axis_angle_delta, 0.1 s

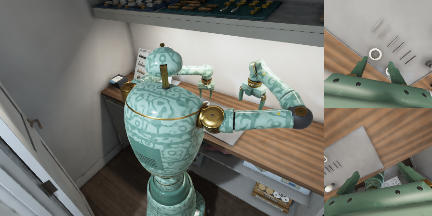R 370 -336 1087, -2 0 -100, -39 -92 1, 110. L 552 -10 918, -1 1 -100, -35 94 2, 59. Base. Camera -541 -443 1772, 62 48 -63, 54 -83 -10

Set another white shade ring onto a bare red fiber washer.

right position: 0.0 0.0 0.0; rotation: 0.99 0.15 0.04 0.1
left position: 0.2 -1.2 -2.0; rotation: -0.04 -0.21 0.98 3.1
base: 0.0 0.0 0.0
